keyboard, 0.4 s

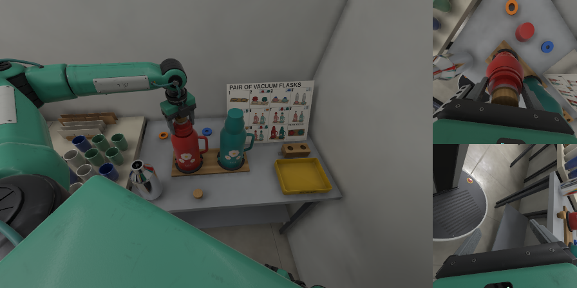R 129 742 43, -68 68 29, -44 -69 58, 110. L -129 487 496, -1 100 -1, 78 1 63, 74. Base. Head 27 50. Camera 736, 0 77 64, 100 0 0

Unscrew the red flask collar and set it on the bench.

L> r14 w1 x9
